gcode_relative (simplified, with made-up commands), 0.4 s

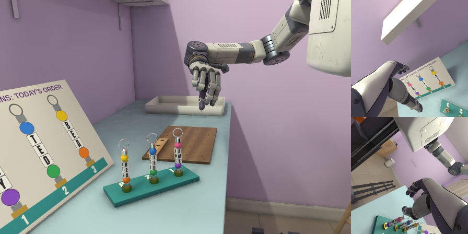R 354 -165 207, 6 54 -84, -49 75 44, 33, tips 15 23 125, 24 70 125, 7 71 125, -10 40 66, -21 39 60. L 624 -19 495, 0 0 -100, -100 0 0, 96, tips 15 12 123, 21 -106 124, 4 -106 125, -13 -107 122, -28 -104 102. Camera 281 565 364, 21 -94 -26, -98 -21 -2

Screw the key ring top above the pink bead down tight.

T1 G91 G1 X-2.6 Y-1.9 Z0.7 A1.5 B-0.2 C1.9 S33.4
T2 G91 G1 X0.0 Y-0.2 Z0.0
